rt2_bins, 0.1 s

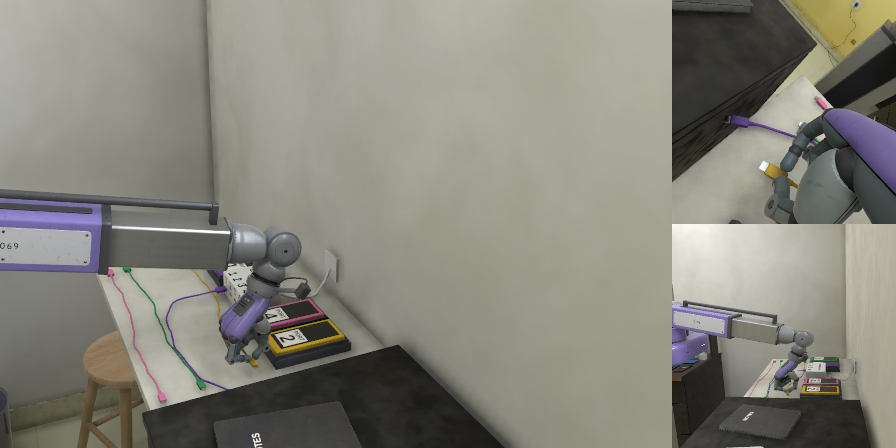R 623 -123 30, 17 3 -99, -97 -17 -17, 0, tips 18 36 106, 21 55 102, 7 32 70, -8 28 65, -17 31 57. Base. Camera 263 -1152 781, 42 82 -39, 89 -45 3

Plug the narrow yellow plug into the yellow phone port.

0 128 130 129 128 126 143 255 128 128 128 128 128 128 128 128 128 128 128 128 128 128 128 128 128 128
